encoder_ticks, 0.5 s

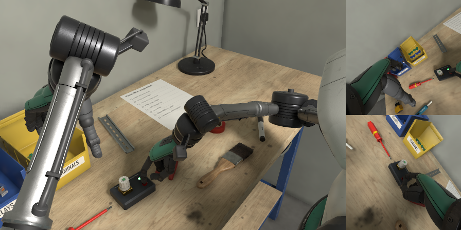R joints 75 28 -65 115 -128 95 -126, 452 1 48, -15 -5 -99, 93 33 -16, 0, tips 33 78 94, 29 110 121, 5 40 64, -10 37 59, -22 37 55. L joints 119 56 -72 108 82 -97 50, 491 200 294, 0 0 -100, -100 0 0, 96, tips 15 12 123, 21 -106 124, 4 -106 125, -13 -107 122, -28 -104 102. Torso joints 229. Camera 95 410 626, 53 -63 -57, -77 -63 -1
2898,2370,1312,3353,593,3128,616,0,33,78,94,29,110,121,5,40,64,-10,37,59,-22,37,55,3397,2680,1234,3271,2986,942,2617,96,15,12,123,21,-106,124,4,-106,125,-13,-107,122,-28,-104,102,229

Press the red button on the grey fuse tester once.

2993,2351,1370,3330,699,3210,608,0,33,78,94,28,109,121,5,40,64,-10,38,59,-22,37,55,3397,2679,1234,3271,2986,942,2617,96,15,12,123,21,-106,124,4,-106,125,-13,-107,122,-28,-104,102,229
